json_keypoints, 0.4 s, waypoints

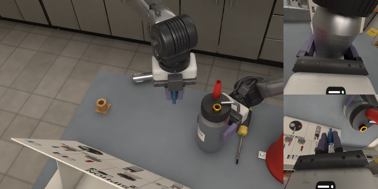R 645 -161 268, 0 0 -100, -34 94 0, 17. L 605 -59 91, 88 -47 -1, -47 -88 0, 78. Camera 1090 -32 843, -56 -27 -78, -33 94 -9
{"right": {"points": [645.1, -160.6, 387.8, 651.8, -178.6, 267.9, 639.2, -143.7, 267.7]}, "left": {"points": [498.8, -2.3, 92.8, 581.8, -102.0, 91.1, 627.9, -15.0, 91.1]}}

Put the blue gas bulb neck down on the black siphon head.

{"right": {"points": [631.5, -75.4, 411.4, 635.7, -90.5, 291.4, 627.1, -60.7, 291.4]}, "left": {"points": [499.1, -2.1, 93.0, 585.0, -96.4, 91.1, 625.3, -20.4, 91.1]}}
